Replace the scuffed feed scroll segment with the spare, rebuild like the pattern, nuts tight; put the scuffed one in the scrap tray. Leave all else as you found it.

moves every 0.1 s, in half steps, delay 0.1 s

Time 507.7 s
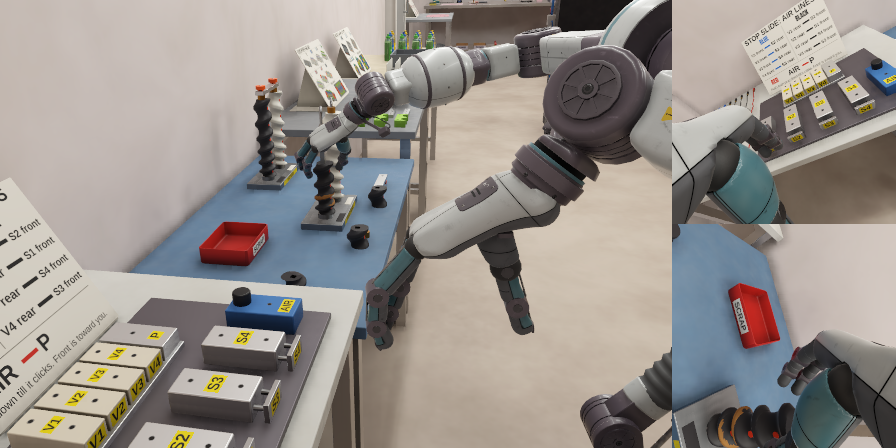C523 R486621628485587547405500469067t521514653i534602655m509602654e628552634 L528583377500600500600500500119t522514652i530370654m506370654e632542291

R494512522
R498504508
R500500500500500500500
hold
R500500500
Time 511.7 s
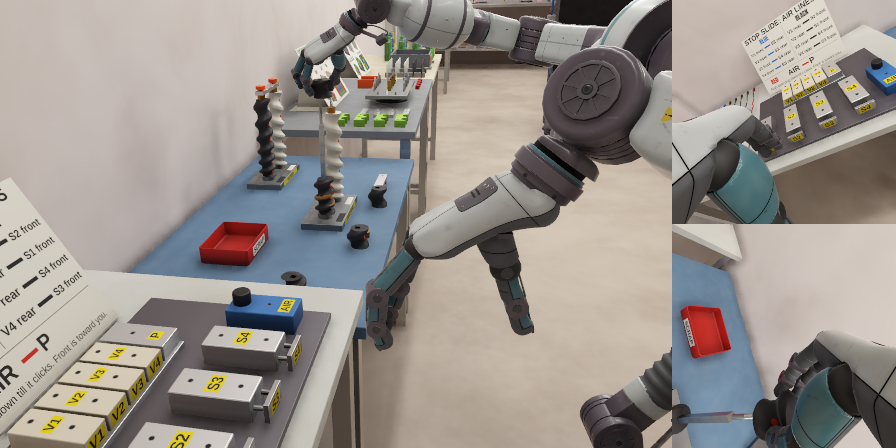C523 R489565630485587548404500470037t522528653i533583654m508588654e629543635 L528583377500600500600500500119t522514652i530370654m506370654e632542291

R576538496
R578564501t499512498m501494498
R563586511e574438496
R543600518
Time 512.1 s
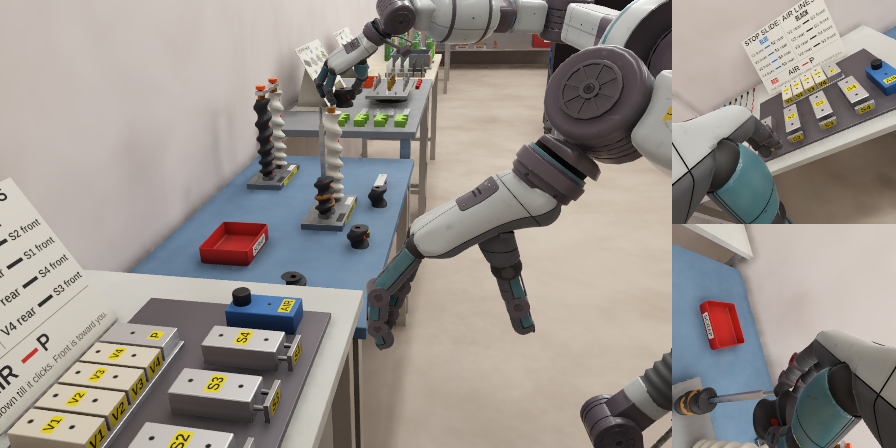C523 R504577630485586549404500471037t521528653i533583654m509589654e647528635 L528583377500600500600500500119t522514652i530370654m506370654e632542291

R532608521
R532610521498498499500
R534606522
R534604522
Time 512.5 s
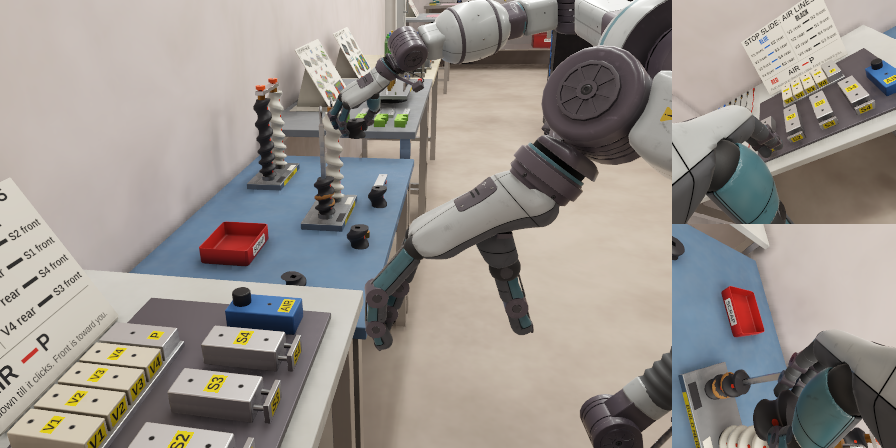C523 R509597634485587548405500470037t521529653i533583654m509589654e651525635 L528583377500600500600500500119t522514652i530370654m506370654e632542291

R534604522
R532606521
R532606521
R532606521e494526503
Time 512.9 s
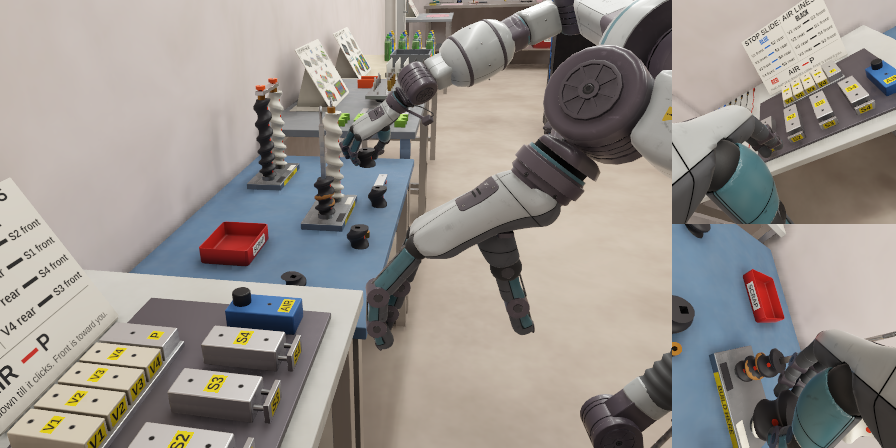C523 R517622640485587548405500470037t521529653i533583654m509589654e651525635 L528583377500600500600500500119t522514652i530370654m506370654e632542291

R528604519
R521598512
R514582508
R505560503500498500500
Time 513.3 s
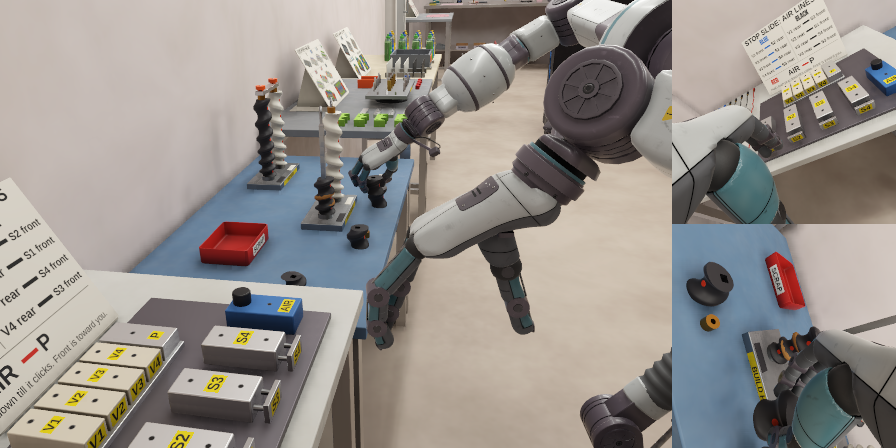C523 R521643643485587548405500470037t521529653i533583654m509589654e648531635 L528583377500600500600500500119t522514652i530370654m506370654e632542291

R502530501
R501508498
hold
hold
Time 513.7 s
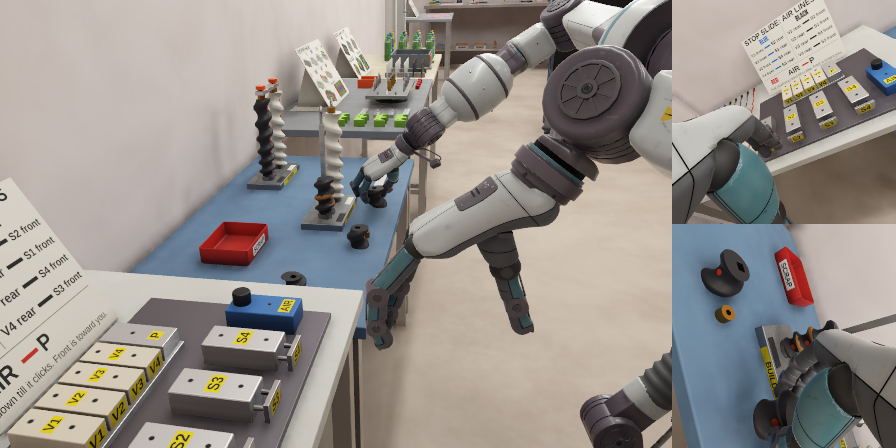C523 R521647643485587547405500469037t521529653i533583654m509589654e647533636 L528583377500600500600500500119t522514652i530370654m506370654e631543291

R502522501501498503500
R504546500502496504500
R504552500
R502540501501498503500
